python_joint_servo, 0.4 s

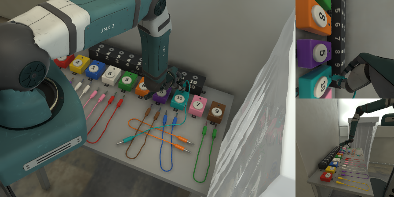R joints -13 88 82 -50 -54, 673 120 801, 61 -36 -71, 60 80 10, 3, tips 18 35 124, 17 62 125, 7 45 63. Torso joints 831. Base. Camera -12 -411 1653, 46 48 -75, 79 -60 9
arm.servo_j([-0.222, 1.531, 1.438, -0.871, -0.941])
arm.gripper.move(0.003)
arm.move_thumb(0.018, 0.035, 0.124)
arm.move_index(0.017, 0.062, 0.125)
arm.move_middle(0.007, 0.045, 0.063)
torso.move(0.831)
base.move(0.000, 0.000, 0.000)

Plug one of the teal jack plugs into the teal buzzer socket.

arm.servo_j([-0.225, 1.462, 1.474, -0.763, -1.024])
arm.gripper.move(0.005)
arm.move_thumb(0.017, 0.032, 0.123)
arm.move_index(0.016, 0.062, 0.125)
arm.move_middle(0.007, 0.044, 0.066)
